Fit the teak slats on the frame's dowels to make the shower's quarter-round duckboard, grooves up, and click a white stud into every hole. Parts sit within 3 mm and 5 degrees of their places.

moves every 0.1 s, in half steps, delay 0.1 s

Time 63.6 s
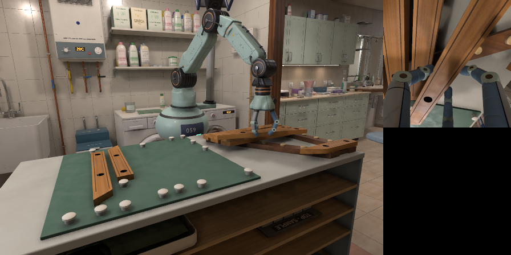C512 R572555474499600500522500402054t500463648i529519646m472519647e529435526

R597512537500470498500
R580516530500474500500
R556514519500482500500
R527506509500492498500
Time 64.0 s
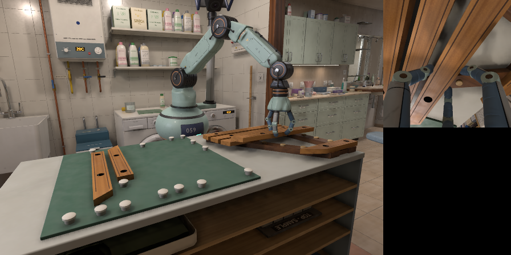C512 R592558481498600500542501409054t500463648i529519646m472519647e542443529

R510502504
hold
hold
R498498500
hold
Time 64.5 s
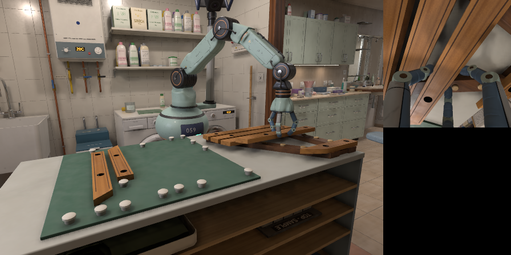C512 R593559482499600500543500410054t500463648i529519646m472519647e542443529

hold
hold
R496508501502500500500
R492516501
R494518501502500500500
